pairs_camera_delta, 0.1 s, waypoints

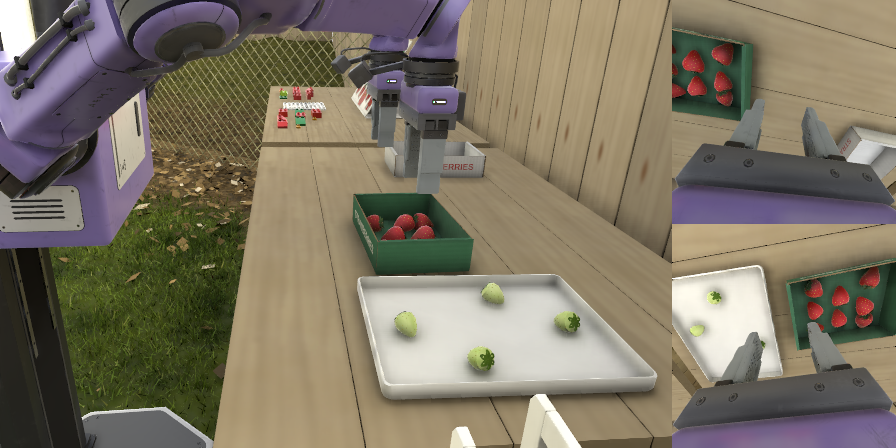R 114 -65 717, -3 92 38, -13 -38 92, 60. L 87 -164 996, -3 92 38, -13 -38 92, 50. Camera 364, 3 -93 -38

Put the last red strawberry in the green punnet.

R: position x=+3 y=-3 z=-7 rotation rx=+0.0 ry=-0.6 rz=-0.2 | L: position x=+0 y=+0 z=+0 rotation rx=+0.1 ry=+0.3 rz=+0.2
